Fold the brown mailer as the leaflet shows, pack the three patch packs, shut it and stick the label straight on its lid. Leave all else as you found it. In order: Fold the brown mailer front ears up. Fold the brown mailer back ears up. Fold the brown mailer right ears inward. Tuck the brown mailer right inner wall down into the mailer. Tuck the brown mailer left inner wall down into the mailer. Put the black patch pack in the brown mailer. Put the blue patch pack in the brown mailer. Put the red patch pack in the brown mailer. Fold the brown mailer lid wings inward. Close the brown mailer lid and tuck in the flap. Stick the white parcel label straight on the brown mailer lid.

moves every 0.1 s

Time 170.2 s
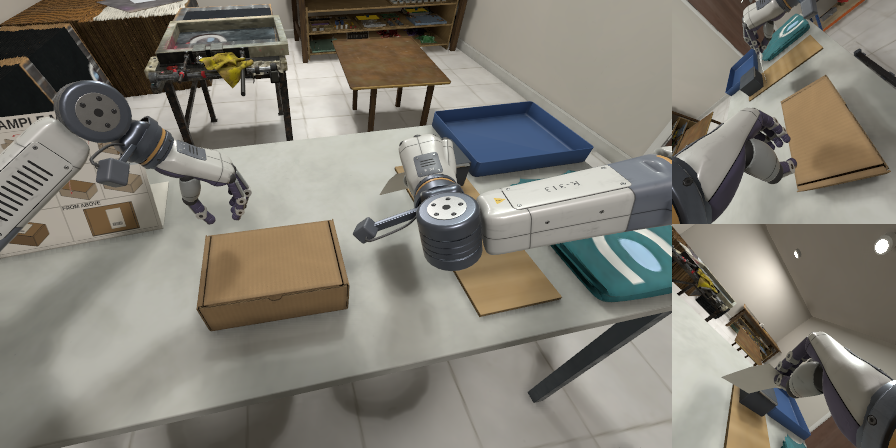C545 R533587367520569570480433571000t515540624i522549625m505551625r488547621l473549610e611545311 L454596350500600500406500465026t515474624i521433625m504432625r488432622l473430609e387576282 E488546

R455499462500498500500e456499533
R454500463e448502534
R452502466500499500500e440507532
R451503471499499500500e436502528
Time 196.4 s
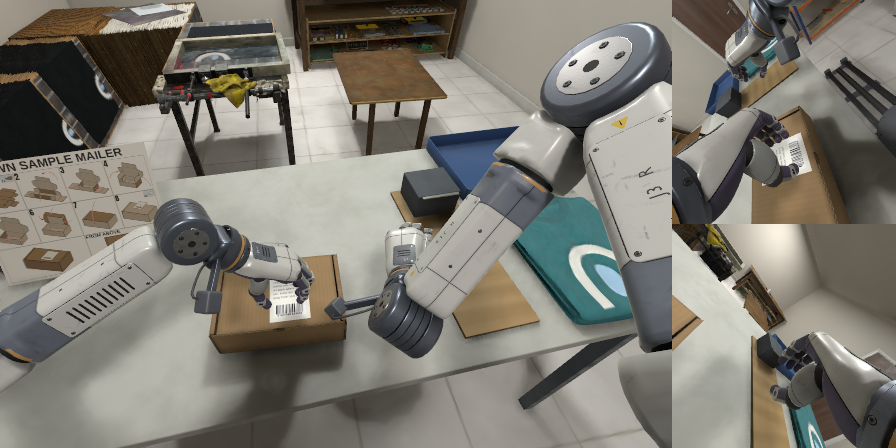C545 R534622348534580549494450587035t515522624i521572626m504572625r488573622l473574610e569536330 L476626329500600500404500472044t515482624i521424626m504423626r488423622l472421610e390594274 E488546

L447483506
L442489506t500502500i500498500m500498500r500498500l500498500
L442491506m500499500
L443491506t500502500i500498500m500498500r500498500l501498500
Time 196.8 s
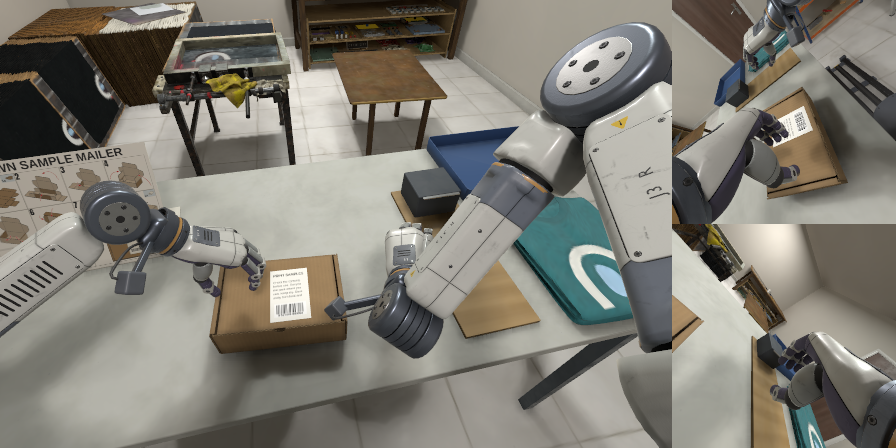C545 R535622348534580549494450587035t515522624i521572626m504572625r488573622l473574610e569536330 L454621331500600500404500472048t515484624i521422625m504421625r488421622l472419610e380588265 E488546

L443491506
L448492506t500502500
L455493505i500499500
L467495504
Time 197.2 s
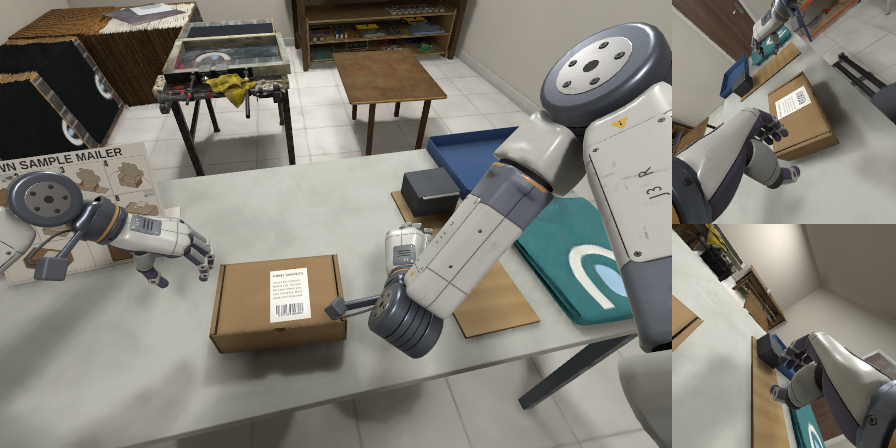C545 R535622348534580549494450587035t515522624i521572626m504572625r488573622l473574610e569536330 L433617333500600500404500472051t515486624i521421625m504420625r488420622l473418610e373583258 E488546

L478496502
L489498501
hold
hold
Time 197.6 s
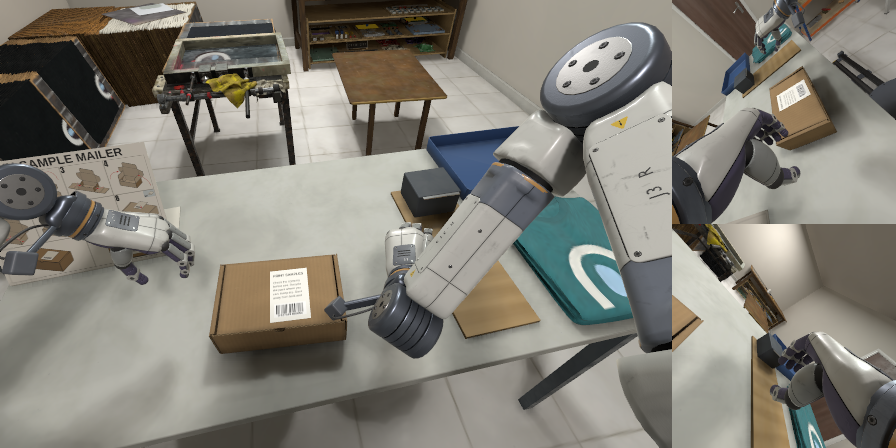C545 R535622348534580549494450587035t515522624i521572626m504572625r488573622l473574610e569536330 L427616334500600500404500472051t515486624i521420625m504420625r488420622l473418610e372582257 E488546

hold
hold
L500500500
hold
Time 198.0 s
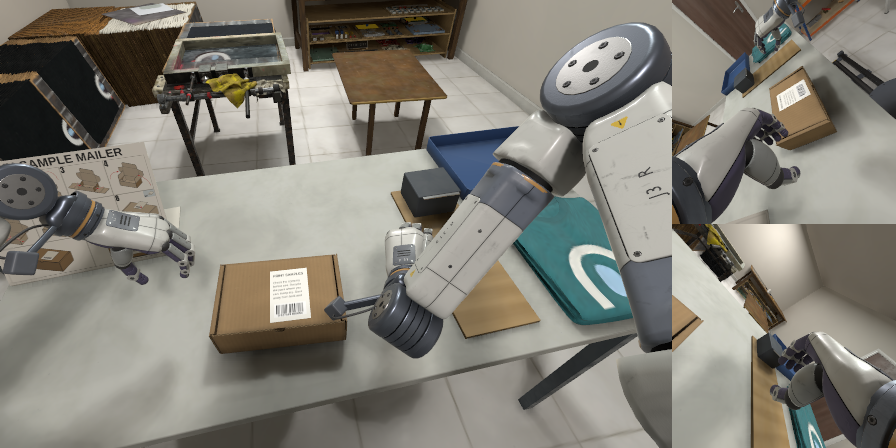C545 R535622348535580549494450587035t515522624i521572626m504572625r488573622l473574610e569536330 L427616334500600500404500472051t515486624i521420625m504420625r488420622l473418610e372582257 E488546

hold
hold
hold
hold
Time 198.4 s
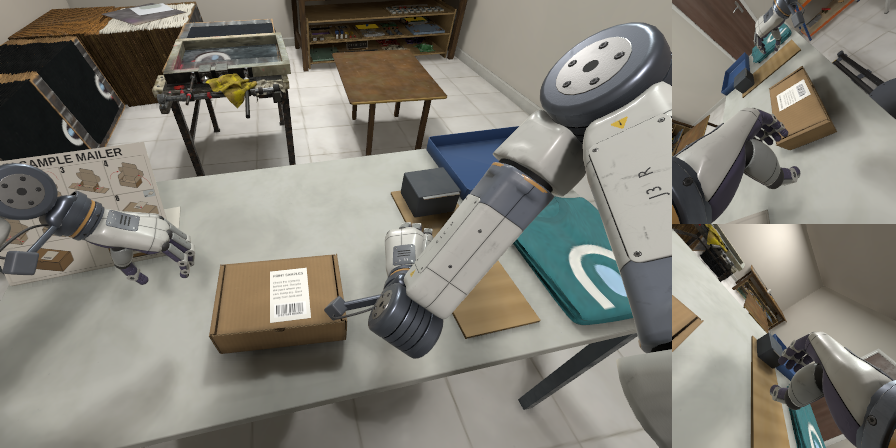C545 R535622348534580549494450587035t515522624i521572626m504572625r488573622l473574610e569536330 L427616334500600500404500472051t515486624i521420625m504420625r488420622l473418610e372582257 E488546

done
